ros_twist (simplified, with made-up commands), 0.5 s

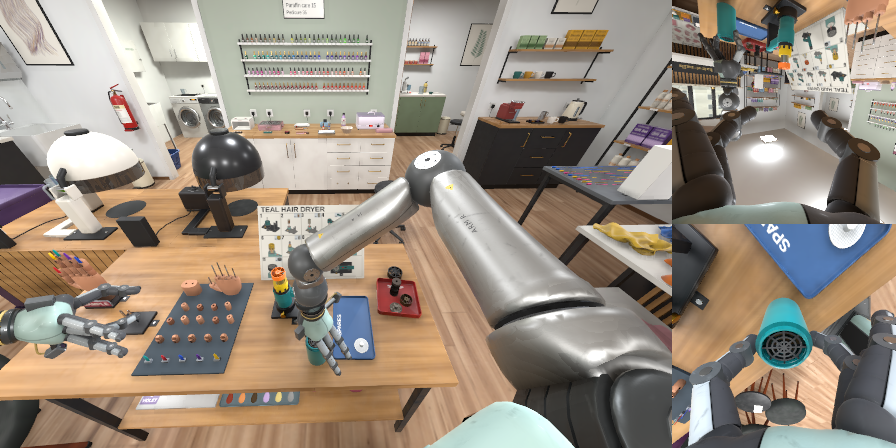R 440 -109 93, -1 -1 -100, -89 -46 1, 51, tips 0 -36 144, 23 93 137, 0 34 146, -23 94 136. L 585 264 294, 16 -93 -34, 99 17 1, 61, tips 0 40 145, 23 -101 131, 0 -39 147, -23 -101 131. Base. Head -24 36. Camera 136 -33 729, 74 -32 -59, -40 -92 0

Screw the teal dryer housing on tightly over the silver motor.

right_twist: {linear: {x: 0.056, y: 0.013, z: 0.186}, angular: {x: 0.01, y: -0.01, z: 0.46}}
right_gripper: {position: 0.037}
right_thumb: {thumb_x: 0.000, thumb_y: -0.011, thumb_z: 0.009}
right_index: {index_x: 0.000, index_y: -0.020, index_z: 0.011}
right_middle: {middle_x: 0.000, middle_y: 0.011, middle_z: 0.016}
right_ring: {ring_x: 0.000, ring_y: -0.014, ring_z: 0.007}
left_twist: {linear: {x: 0.000, y: 0.000, z: 0.000}, angular: {x: 0.00, y: 0.00, z: 0.00}}
left_gripper: {position: 0.062}
left_thumb: {thumb_x: 0.000, thumb_y: 0.000, thumb_z: 0.000}
left_index: {index_x: 0.000, index_y: 0.000, index_z: 0.000}
left_middle: {middle_x: 0.000, middle_y: 0.000, middle_z: 0.000}
left_ring: {ring_x: 0.000, ring_y: 0.000, ring_z: 0.000}
cmd_vel: {linear: {x: 0.000, y: 0.000}, angular: {z: 0.000}}
head: {pan: 0.00, tilt: 0.00}
